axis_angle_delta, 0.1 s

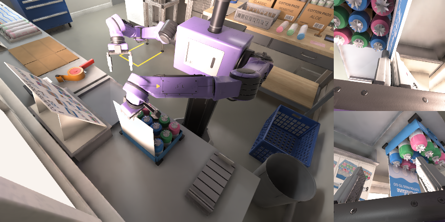R 376 -334 276, 37 37 -85, -71 71 0, 94. L 567 -70 264, -2 -28 -96, 100 -6 0, 6. Base. Camera 829 268 808, -53 -35 -77, -59 81 5

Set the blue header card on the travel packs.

right position: 0.0 0.0 0.0
left position: 0.1 0.3 -0.4; rotation: -1.00 0.06 0.01 1.2; gripper: 0.0
base: 0.0 0.0 0.0
